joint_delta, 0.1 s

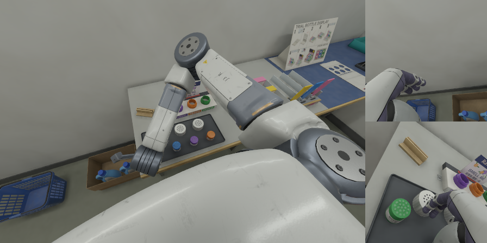R joints 92 2 -121 128 -124 99 -24, 340 -15 72, 0 -1 -100, 91 -41 1, 72, tips 15 3 124, 24 90 126, 7 90 125, -10 41 66, -21 40 59. L joints 128 68 -84 123 -91 108 -109, 420 306 451, 0 0 -100, -93 -36 0, 96, tips 15 12 123, 21 -106 124, 4 -106 125, -13 -107 122, -28 -104 102. Torso joints 757. Base. Head -26 57. Camera 113 -31 605, 49 -24 -84, -44 -90 0

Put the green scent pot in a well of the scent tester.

R508500501483495482471500t500500500i500500500m500500500r500500499l500500500 B500500500
